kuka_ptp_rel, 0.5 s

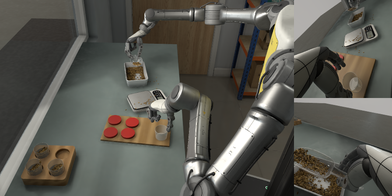R joints 57 48 -49 57 105 -57 -14, 773 -311 92, -21 38 -90, 89 46 -2, 15, tips 16 35 134, 26 66 135, 7 66 135, -11 47 60. L joints 21 46 -51 142 17 -85 52, 461 144 87, 0 0 -100, -92 39 0, 66, tips 12 -10 134, 25 -91 136, 7 -92 136, -11 -43 71. Torso joints 727. Base. Camera 210 950 863, 29 -74 -61, -93 -36 0

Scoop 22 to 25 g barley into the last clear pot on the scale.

R: PTP_REL {A1 0.52, A2 -2.14, A3 4.10, A4 -6.22, A5 5.88, A6 -6.02, A7 -2.43}
R: GRIP(0.4)
R: SET_thumb({thumb_x 0.0, thumb_y -0.7, thumb_z -0.9})
